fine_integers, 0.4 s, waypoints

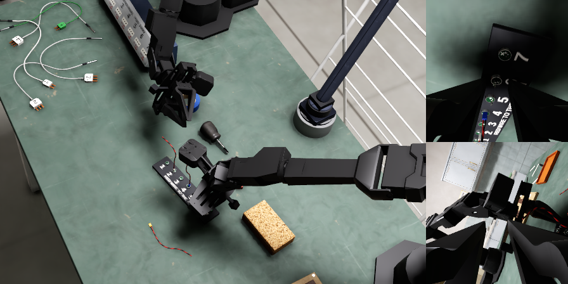R 349 -61 157, 22 98 3, 42 -6 -91, 20. L 370 64 22, 11 -32 -94, 94 33 0, 20. Camera 817 582 1227, -37 -43 -82, -84 53 10
34858,-6096,15699,-15534,-1666,-5170,1967,37004,6365,2250,16468,23249,-2874,1964

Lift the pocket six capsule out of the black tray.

34861,-6092,15698,-15533,-1666,-5176,1965,37036,6361,2258,16463,23255,-2843,589
